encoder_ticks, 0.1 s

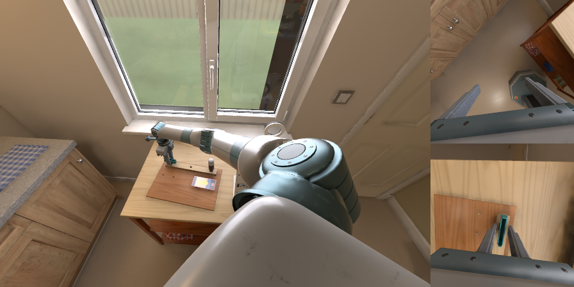R joints 49 26 -51 46 52 -77 -15, 712 -356 865, 0 0 -100, 46 -89 0, 33. L joints 40 59 -52 124 66 -97 55, 464 333 1057, 0 0 -100, 0 -100 0, 128. Torso joints 947. Base. Head -51 47. Camera 107 -61 1673, 43 -53 -73, -78 -63 0
2610,2339,1466,2574,2638,1172,1878,33,2505,2714,1458,3458,2804,942,2678,128,947,0,0,2048,1467,2579

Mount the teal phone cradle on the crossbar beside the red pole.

2611,2336,1465,2565,2638,1175,1874,33,2505,2714,1458,3458,2804,942,2678,128,947,0,0,2048,1468,2579
